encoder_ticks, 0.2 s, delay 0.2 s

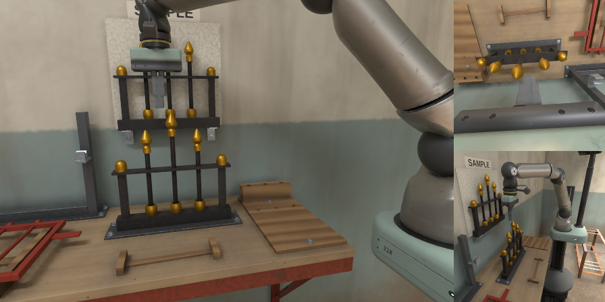R joints 18 34 -18 60 10 87 55, 573 -283 307, 0 0 -100, 100 2 0, 0. Torso joints 478. Base. Camera 550 364 312, -21 -96 -19, -98 21 -1
2253,2438,1842,2733,2161,3034,2677,0,478,0,0,2048

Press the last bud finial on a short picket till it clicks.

2251,2514,1850,2680,2175,3012,2695,0,479,0,0,2048
